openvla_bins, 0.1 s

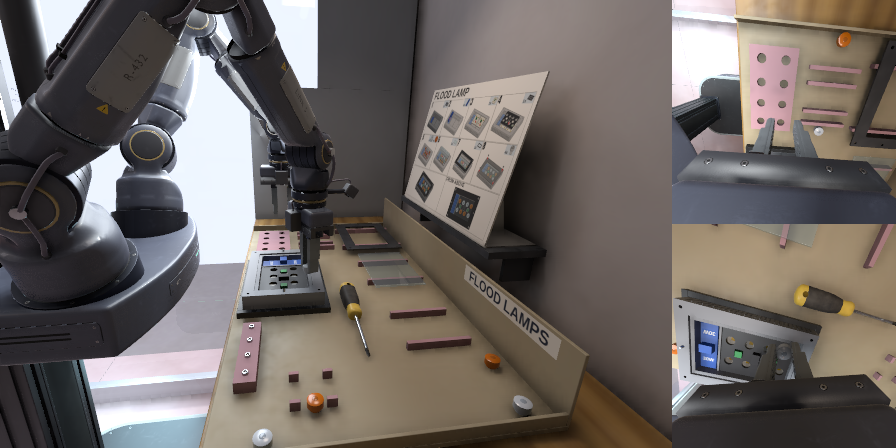R -53 80 681, -2 96 29, 49 27 -83, 21. L -149 -42 944, -2 95 30, 99 -3 15, 26. Base. Camera 365, 2 -95 -30

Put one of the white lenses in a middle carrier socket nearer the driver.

121 128 139 128 136 131 42 128 128 128 128 128 128 61 128 128 128
